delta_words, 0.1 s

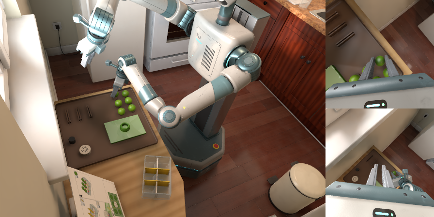R -255 678 815, -37 90 22, 50 -1 86, 17. L -168 992 952, -30 95 11, 12 -8 99, 38. Base. Camera 1041, 8 75 65, 99 -11 0

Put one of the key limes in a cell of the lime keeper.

R right 0 tipaway 0 L right 11 up 29 near 27 tipnear 1 ccw 2 close 3 B500500500
